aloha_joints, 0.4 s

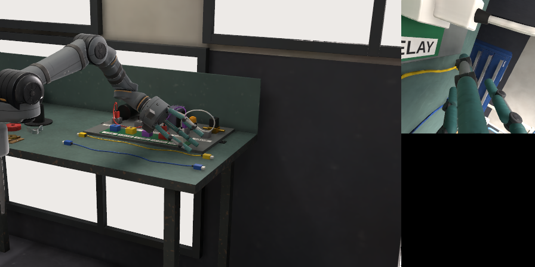R joints 64 -57 66 75 -97 72 -35, 593 -448 51, 5 -86 -50, 88 -20 44, 59. Torso joints 747. Base. Camera -859 -1100 555, 88 38 -29, 41 -91 3
[1.115, -1.000, 1.157, 1.306, -1.692, 1.251, -0.605, 0.46, 0.747, 0.000, 0.000, 0.000]

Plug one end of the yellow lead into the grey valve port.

[1.061, -0.870, 1.236, 1.189, -1.682, 1.246, -0.648, 0.26, 0.747, 0.000, 0.000, 0.000]
